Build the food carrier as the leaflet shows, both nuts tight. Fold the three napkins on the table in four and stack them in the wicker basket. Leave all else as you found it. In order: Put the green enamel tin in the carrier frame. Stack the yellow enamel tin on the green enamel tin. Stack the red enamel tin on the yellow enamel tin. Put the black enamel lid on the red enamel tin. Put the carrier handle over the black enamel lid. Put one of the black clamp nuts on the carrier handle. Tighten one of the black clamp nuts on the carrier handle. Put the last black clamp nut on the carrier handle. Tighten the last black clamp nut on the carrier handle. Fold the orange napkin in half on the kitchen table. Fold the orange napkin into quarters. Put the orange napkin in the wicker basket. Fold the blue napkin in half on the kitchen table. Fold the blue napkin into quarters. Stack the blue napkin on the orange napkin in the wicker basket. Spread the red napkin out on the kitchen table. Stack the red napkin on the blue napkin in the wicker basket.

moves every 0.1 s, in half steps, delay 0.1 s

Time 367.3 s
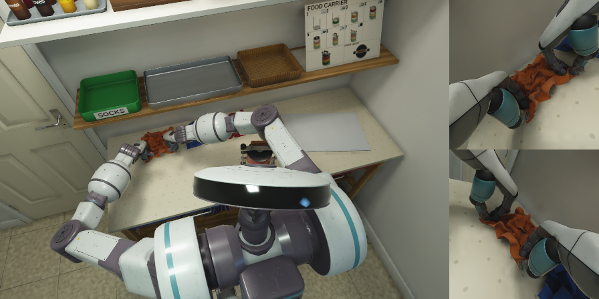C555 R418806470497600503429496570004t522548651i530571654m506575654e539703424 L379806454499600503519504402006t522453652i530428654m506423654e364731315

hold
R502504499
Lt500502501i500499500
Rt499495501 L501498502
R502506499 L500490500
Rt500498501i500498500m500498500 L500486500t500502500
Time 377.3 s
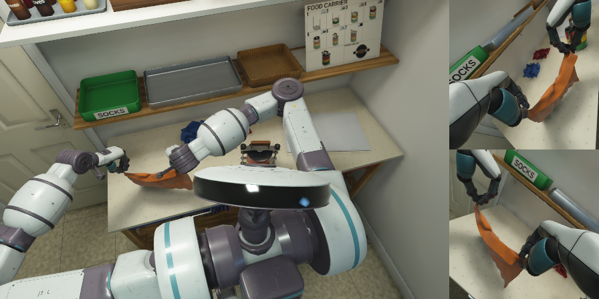C555 R444740395500600502456498590000t522551652i530568654m506565652e554674429 L382740394499600502459502409000t521446650i530432653m506433652e348679260

R498488490 L498488488
R499498498 L499498498
hold
hold
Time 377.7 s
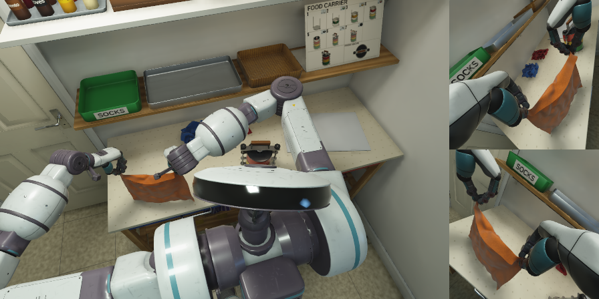C555 R444737391500600500456500590000t522551652i530568654m506565652e552672429 L381737390500600500459500409000t521446650i530432653m506433652e348677257

hold
hold
hold
hold
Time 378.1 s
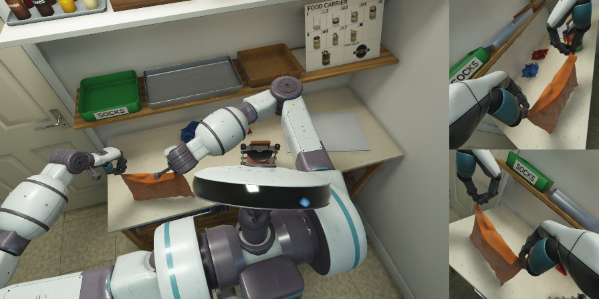C555 R443737391500600500456500590000t522551652i530568654m506565652e552672429 L381737391500600500459500409000t521446650i530432653m506433652e348677257

hold
hold
hold
R502498499
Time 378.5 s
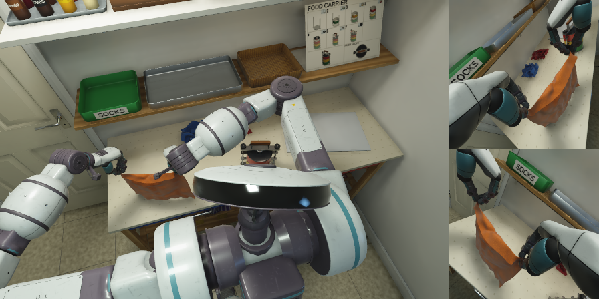C555 R443737391500600500456500590000t522551652i530568654m506565652e552672429 L381737391500600500459500409000t521446650i530432653m506433652e348677257

hold
hold
hold
hold
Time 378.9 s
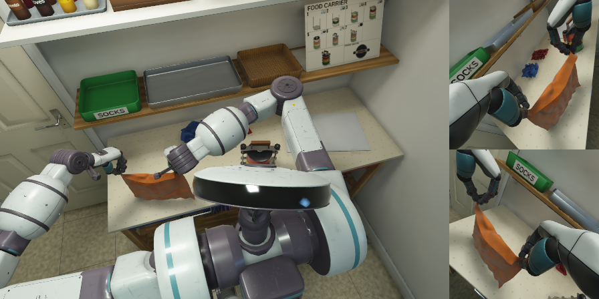C555 R444737391500600500456500590000t522551652i530568654m506565652e552672429 L382737390500600500459500409000t521446650i530432653m506433652e348677257

hold
hold
hold
hold
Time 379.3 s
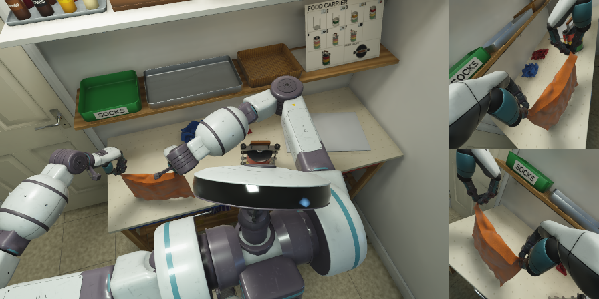C555 R444737391500600500456500590000t522551652i530568654m506565652e552672429 L381737391500600500459500409000t521446650i530432653m506433652e348677257

hold
hold
hold
hold
hold
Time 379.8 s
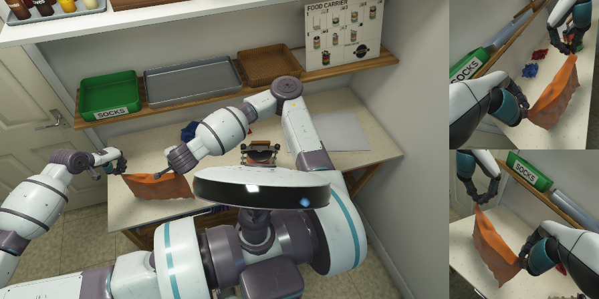C555 R444737391500600500456500590000t522551652i530568654m506565652e552672429 L381737391500600500459500409000t521446650i530432653m506433652e348677257

hold
hold
hold
hold
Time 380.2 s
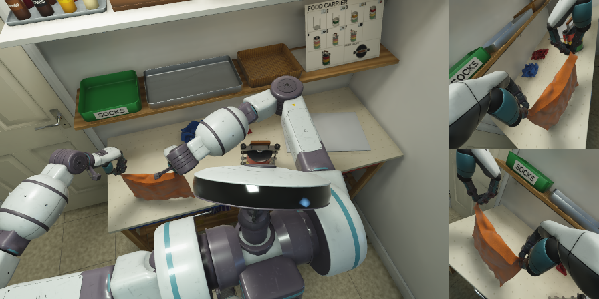C555 R444737391500600500456500590000t522551652i530568654m506565652e552672429 L381737391500600500459500409000t521446650i530432653m506433652e348677257

R499498509 L501494508
R499496520 L500488519
R501498532 L501494532
R500506542 L500506540
R500516542 L498520543
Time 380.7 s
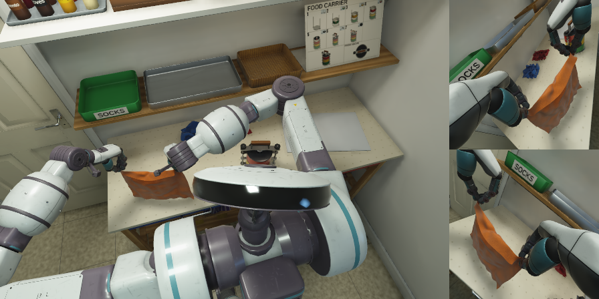C555 R443736394500600500456500590000t522551652i530568654m506565652e554672429 L382735393501600500459500409000t521446650i530432653m506433652e347679261

R499524539e518508502 L500528540501500502500
R500528536504500501500 L500534536505500502500
R500530536509500501500 L501534533511500500500
R501532533511500502500 L500534534513500500500
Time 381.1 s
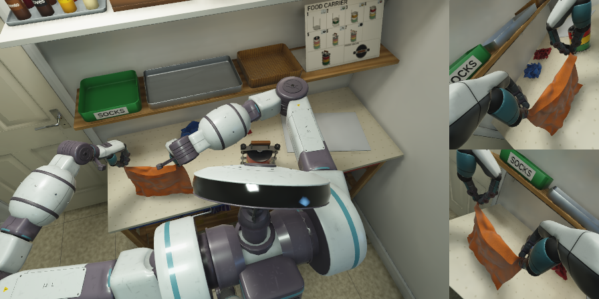C555 R443741403500600501456499590000t522551652i530568654m506565652e558674430 L381741403500600501459501409000t521446650i530432653m506433652e347686269

R501534533513500500500 L500532534513500500500
R500536534513500500500 L500534536513500502500
R500536534513500500500e498510501 L500536536513500502500
R500536534511500502500e500510500 L501536533513500500500
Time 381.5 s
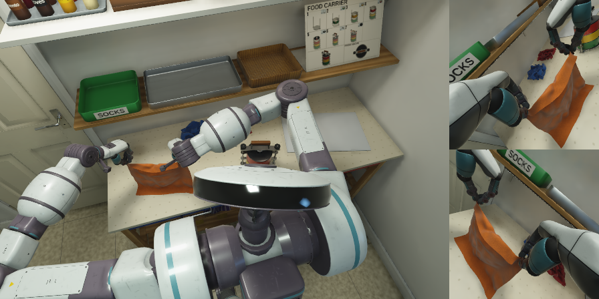C555 R443748411500600509456492590000t522551652i530568654m506565652e559677430 L381748410500600509459509409000t521446650i530432653m506433652e347690272

R500534536511500502500e500512500 L501534533511500500500
R500536536511500500500e502516499 L500534534511500500500e501516521
R500536534509500501500e500516500 L500536536511500500500
R500534534509500501500e499516498 L500534536511500500500
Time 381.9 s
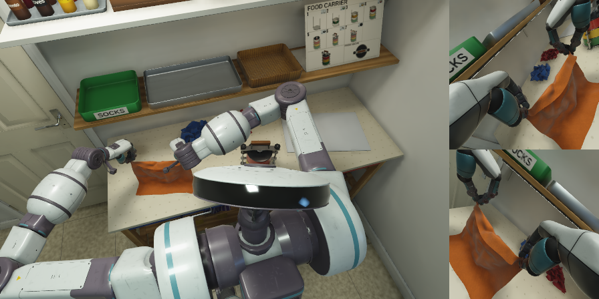C555 R443754418500599517456485589000t522551652i530568654m506565652e559680430 L381754417500599516459515410000t521446650i530432653m506433652e347694277

R501538533509500501500e499520498 L501538533509500501500
R500536534511500500500 L500534534511500500500
R500536534511500500500 L500536534511500500500
R501536533509500501500 L500536534511500500500
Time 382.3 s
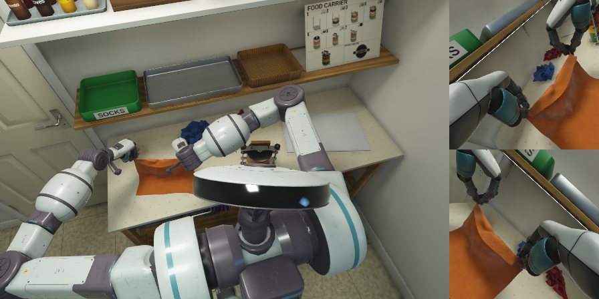C555 R443762426500597523457479588000t522551652i530568654m506565652e559683430 L381762425499597523459521411000t521446650i530432653m506433652e348699281

R502536535509500501500 L500536534509500501500
R501536533509500501500e495516498 L501536533509500501500
R500536534509500501500 L501534533509500501500
R499528528508500499500 L499530528508500499500
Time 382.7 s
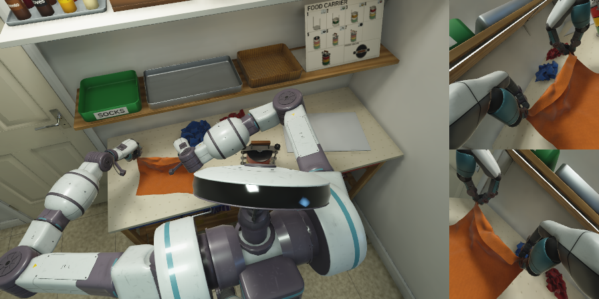C555 R443770434500595530457473586000t522551652i530568654m506565652e559688430 L381770434499595530459527413000t521446650i530432653m506433652e349705286

R500522519506500500500 L500524519506500500500
R501510508 L499510509
hold
hold
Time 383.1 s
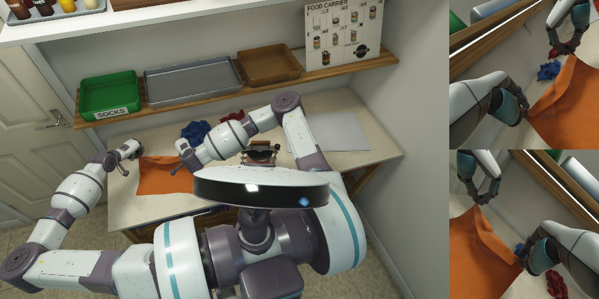C555 R443775439500594534457469585000t522551652i530568654m506565652e558690429 L381775438499594534459530414000t521446650i530432653m506433652e350709289

hold
hold
hold
hold
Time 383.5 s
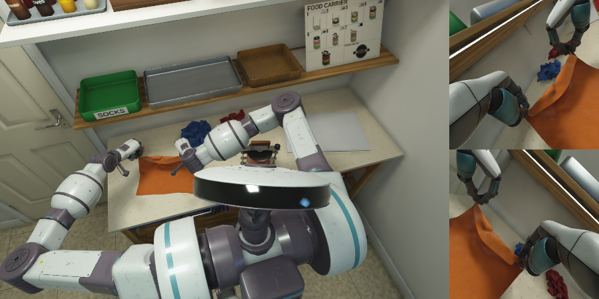C555 R443775439499594534457469585000t522551652i530568654m506565652e559690429 L381775438499594534459531414000t521446650i530432653m506433652e350709289

hold
R500502494497500499500 L501502491497498499500
R501504485496498499500 L501504480496498499500
R501508472492496501500e503500501 L501508468491496499500
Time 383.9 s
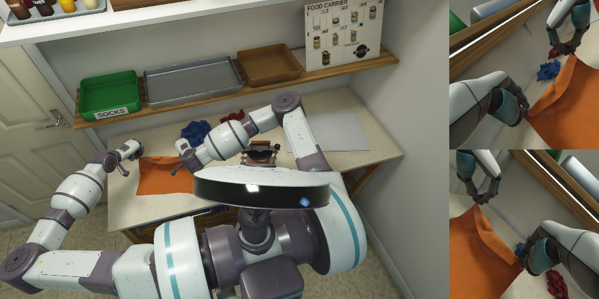C555 R443775438500594533456470585000t522551652i530568654m506565652e558690429 L381775437499594533459530414000t521446650i530432653m506433652e350709289

R503512467489496500500e504500501 L500512460489496500500
R502514463487496498500e506504500 L503516456487496500500
R502514465487496498500e508508499 L502516457487496500500
R503518467487496500500e506512500 L502518459487496498500
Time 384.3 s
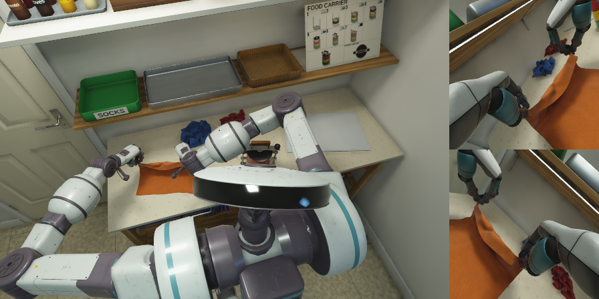C555 R444778431499597525454477586000t522551652i530568654m506565652e559691429 L381778428499597526462523410000t521446650i530432653m506433652e349706285

R501522468487496500500e506512498 L502520459487496498500
R501524468487498500500e501514497 L501522461489498500500
R502522470489500500500 L499522462489500500500
R503528467489500500500 L503530461489500500500
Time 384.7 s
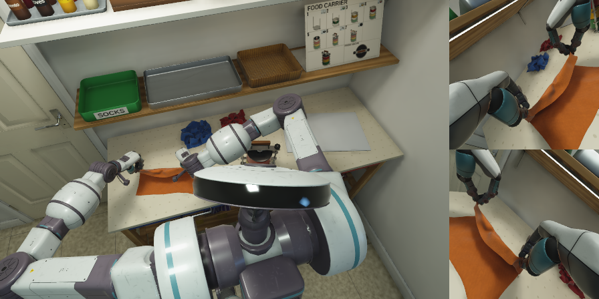C555 R444782425499598518452484586000t522551652i530568654m506565652e560693429 L382782421499598519464517408000t521446650i530432653m506433652e349704280

R502528471489500500500 L502528463489500500500
R501528474489500500500 L502528465489500500500
R501530474489500500500 L500530466489500500500
R501530472489500500500e494516496 L500532466489500500500
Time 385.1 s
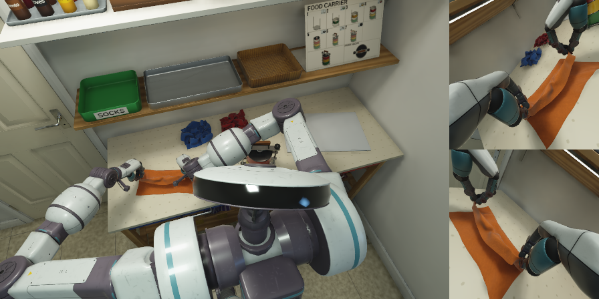C555 R444789417499600509452492587000t522551652i530568654m506565652e560698428 L382789411499600510464509407000t521446650i530432653m506433652e348703278

R502532471491500499500 L500532466489500500500
R502532471491500499500 L501532468491500499500t503484494
R503534473491500499500 L501532468491500499500
R501526480494500500500 L501526474493500498500
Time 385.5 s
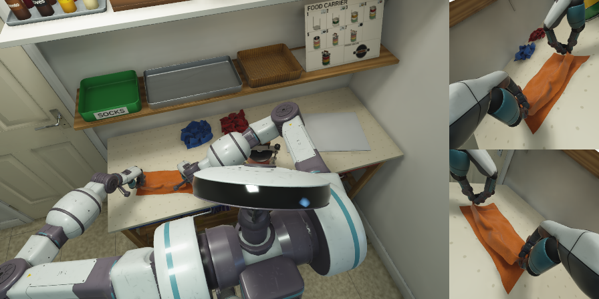C555 R445796411500600502452498588000t522551652i530568654m506565652e560703427 L383796404500600503464503407000t521446650i530432654m506433652e349702276

R502520487 L502520482496500499500t503484493i499515494m500504498
R502510493498500501500 L501512491
R501504497
hold
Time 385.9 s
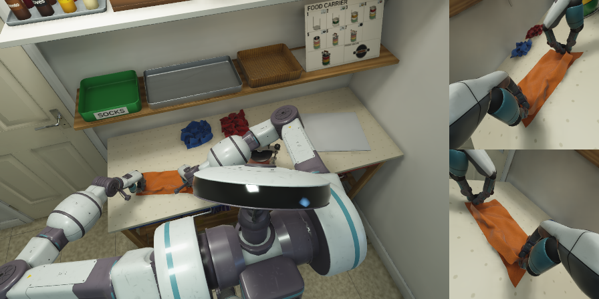C555 R445799408500600500452500588000t522551652i530568654m506565652e560706426 L383799401500600500464500407000t521445650i530432654m506433652e349703275

hold
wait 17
R499504498e494496500 L500504500
R499508498502500499500 L500508500
R501512497 L499512498502500499500
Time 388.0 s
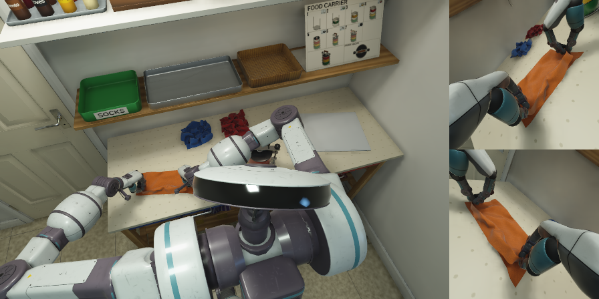C555 R445800408500600500452500588000t522551652i530568654m506565652e559706426 L383800401500600500464500407000t521445650i530432654m506433652e349703275

R501516497503500501500 L497516499504500501500
R502518495504500501500 L500516500
R502516495 L500516500503500501500
R501512497 L500514500
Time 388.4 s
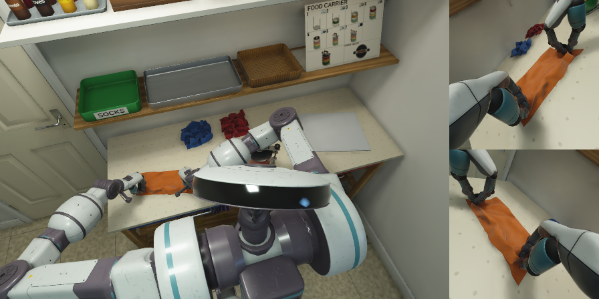C555 R446803407500600502452498588000t522551652i530568654m506565652e559708426 L383803401500600502464502407000t521445650i530432654m506433652e349704275

R501510497502500499500 L499512498502500499500
Rt501511495i499492496m500503500 Lt502494497i499507497m500498500
Rt500491500i500508500m500515502 Lt501513501i500491500m500487501
Rt499478501i500515500m500521502 Lt501525503i500483501m500486501
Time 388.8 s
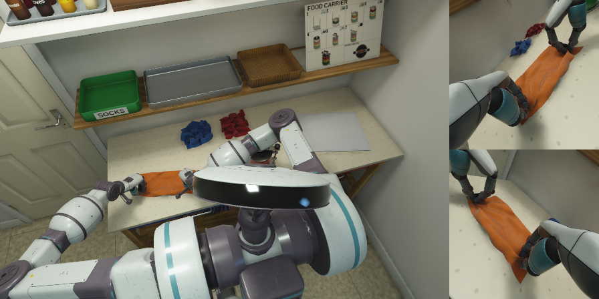C555 R446805407500600503452497588000t522551651i530569654m506567652e558710425 L383805401500600503464503407000t520446650i530432654m506432652e349705275

Rt500475502i500519500m500520502 Lt502528503i500480501m500485501
Ri500515501m500512501 Lt500518502m500488501
Rt500493501 Lm500492501
Rm500501500
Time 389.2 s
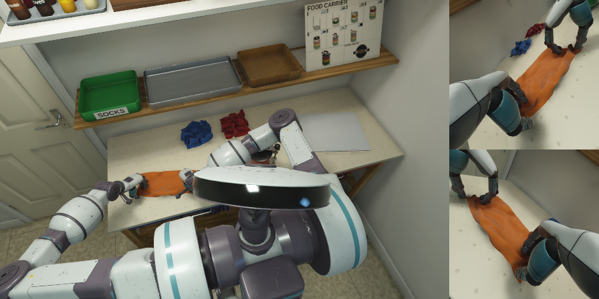C555 R446805407500600503452497588038t522529653i530587654m506588654e558710425 L383805401500600503464503407037t522472653i530413654m506416654e349705275

hold
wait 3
R500494500 L500492500
R500484500 L500484500
R501472502e500480506 L500472500
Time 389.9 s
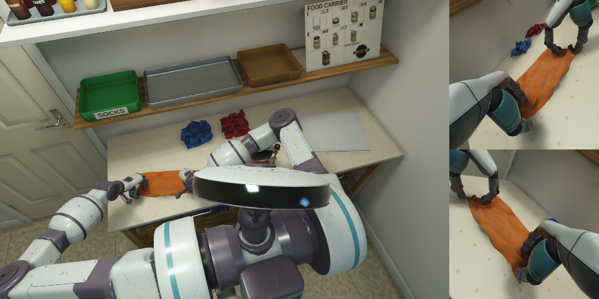C555 R446804407500600503452497588042t522527654i530589655m506589654e558710425 L382804401500600503464503407042t521473653i530411654m506412654e349704275

R501464502e501474508 L500464500
R500460500e503474508 L500460500
R500462500e504476505 L498462501
R500474500e501484504 L500474500
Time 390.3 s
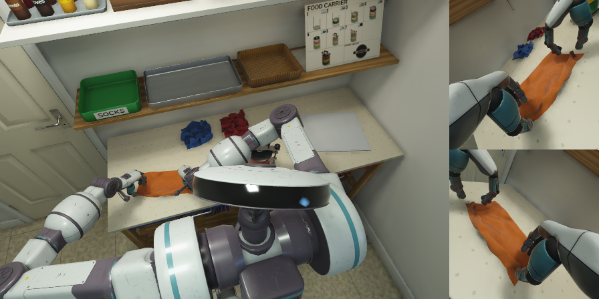C555 R446796407500600503452497588042t522527654i530589655m506589654e559705427 L382796401500600503464503407042t521473653i530411654m506412654e348701273

R500486500e501492502 L500486500
hold
hold
hold
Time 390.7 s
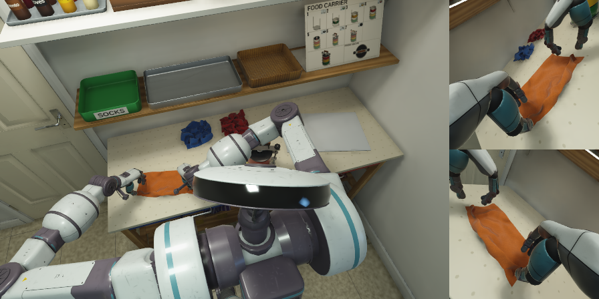C555 R446793407500600503452497588042t522527654i530589655m506589654e559703427 L383793401500600503464503407042t521473653i530411654m506412654e348700272

hold
R495498508500494500500t500499500m500501501 L504500494500494500500t500501500i500499500m500498500
R490498519500486500500t500496500i500504500m500504501 L511498490500484500500t500504500i500496500m500495500
R484498531498478501500m500504500e513476506 L518498485500474500500
R479498537498472501500e513470506 L525496480498468501500
